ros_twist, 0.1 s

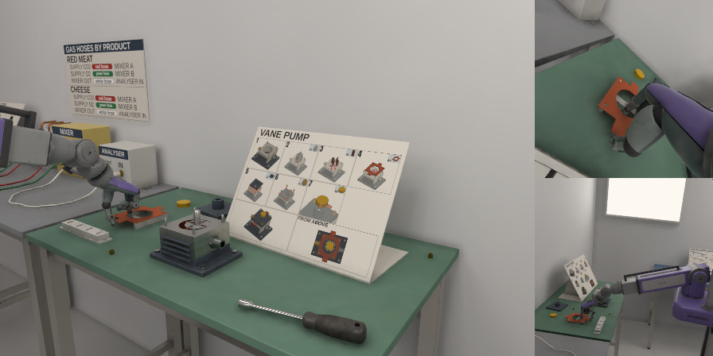R 664 188 843, 0 0 -100, 98 18 0, 20, tips 15 18 122, 16 71 123, 6 34 82, -8 30 74, -17 31 65. Base. Camera 193 -888 1235, 67 70 -25, 72 -69 -1

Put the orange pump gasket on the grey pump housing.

twist: {linear: {x: 0.000, y: 0.000, z: 0.081}, angular: {x: 0.00, y: 0.00, z: 0.00}}
gripper: {position: 0.005}
thumb: {thumb_x: 0.000, thumb_y: 0.000, thumb_z: 0.000}
index: {index_x: 0.000, index_y: 0.000, index_z: 0.000}
middle: {middle_x: -0.003, middle_y: 0.003, middle_z: -0.011}
ring: {ring_x: 0.000, ring_y: 0.000, ring_z: 0.000}
little: {little_x: 0.006, little_y: -0.013, little_z: -0.011}
cmd_vel: {linear: {x: 0.000, y: 0.000}, angular: {z: 0.00}}
